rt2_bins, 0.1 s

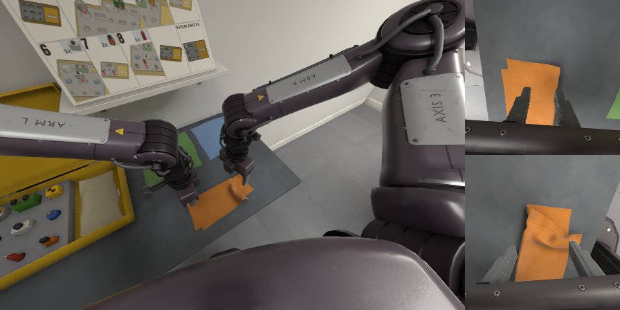R 408 -109 100, 0 0 -100, -83 -55 0, 76. L 365 62 100, 0 0 -100, 97 25 0, 34. Base. Head -15 52. Camera 128 -20 599, 59 -16 -79, -26 -97 0

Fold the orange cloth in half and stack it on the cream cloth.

0 125 128 127 128 128 141 80 125 129 127 128 128 128 176 128 128 128 128 128
